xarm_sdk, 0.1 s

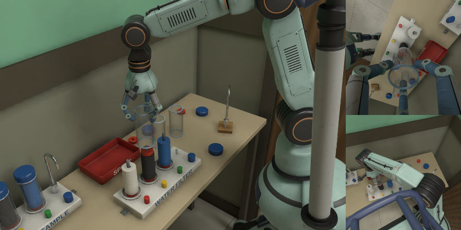R 410 134 1107, -1 0 -100, 93 -36 -1, 52, tips 0 -33 146, 29 17 146, -30 17 146. Base. Camera 66 868 1619, 27 -80 -54, -95 -31 -2
arm.set_servo_cartesian([409.7, 133.9, 1106.5, -179.7, 0.3, 68.7])
arm.set_gripper_position(308)
arm.move_thumb(0.0, -33.3, 146.5)
arm.move_index(29.1, 17.1, 146.3)
arm.move_middle(-29.6, 17.1, 146.5)
base.move(0.0, 0.0, 0.0)

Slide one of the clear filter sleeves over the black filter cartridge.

arm.set_servo_cartesian([409.7, 133.9, 1096.5, -179.7, 0.3, 68.7])
arm.set_gripper_position(220)
arm.move_thumb(0.0, -17.6, 141.1)
arm.move_index(10.2, 5.9, 139.2)
arm.move_middle(-10.2, 4.5, 139.2)
